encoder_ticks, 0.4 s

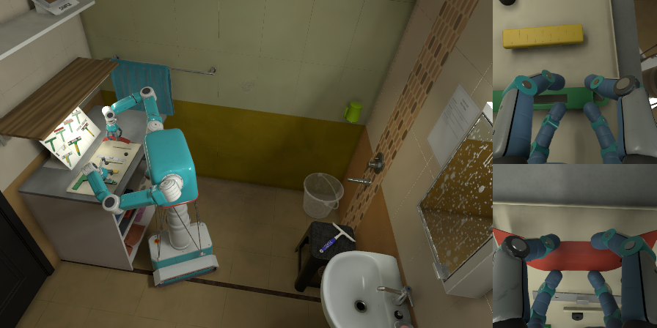R joints 104 115 -114 114 -81 75 84, 317 -557 76, 0 -1 -100, -35 94 -1, 46, tips 0 -29 123, 31 0 123, 0 30 123, -30 0 123. L joints 76 5 -55 71 -89 78 -93, 386 -177 63, -29 -49 -82, -91 -13 40, 32, tips 0 23 123, 23 0 123, 0 -23 123, -23 0 123. Torso joints 386. Base. Camera 133 1413 1541, -30 -67 -68, -94 34 7
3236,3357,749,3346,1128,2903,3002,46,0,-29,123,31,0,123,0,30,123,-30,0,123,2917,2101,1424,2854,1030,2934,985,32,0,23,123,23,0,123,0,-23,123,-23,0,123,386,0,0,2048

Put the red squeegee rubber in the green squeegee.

3239,3270,770,3350,1145,2892,2947,31,0,-27,123,28,0,123,0,28,122,-26,0,122,2917,2101,1424,2854,1030,2934,985,32,0,23,123,23,0,123,0,-23,123,-23,0,123,386,0,0,2048
